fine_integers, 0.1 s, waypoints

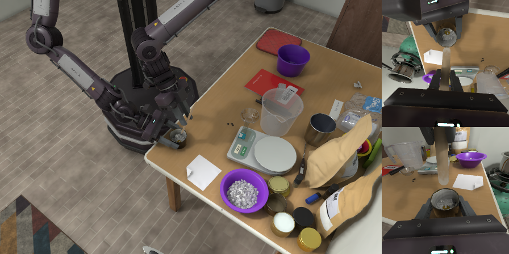R 506 91 27, 42 83 -37, 89 -46 0, 62. L 522 118 151, 39 36 -85, -72 70 -3, 22. Camera 1148 33 918, -61 10 -79, 16 99 0
50575,9099,2669,-18839,-11516,-12735,6163,52186,11784,15131,-10283,23952,2496,2232

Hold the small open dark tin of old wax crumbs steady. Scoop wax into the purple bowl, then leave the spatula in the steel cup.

50553,9134,2612,-18875,-11556,-12729,5602,51882,11497,10729,-10174,24000,2475,0
